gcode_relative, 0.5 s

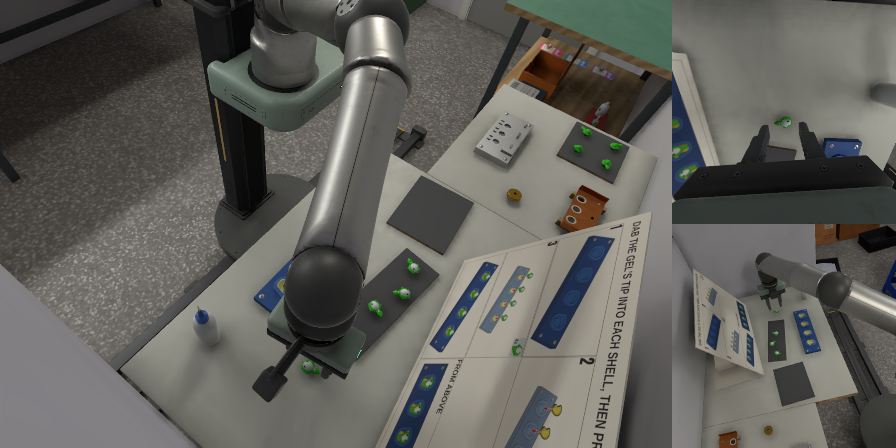R 510 -495 46, 0 0 -100, -99 -13 0, 41. Base. Camera 601 -662 636, -28 52 -81, 80 59 10

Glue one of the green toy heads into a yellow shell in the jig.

G91 G1 X-0.1 Y0.4 Z-4.7
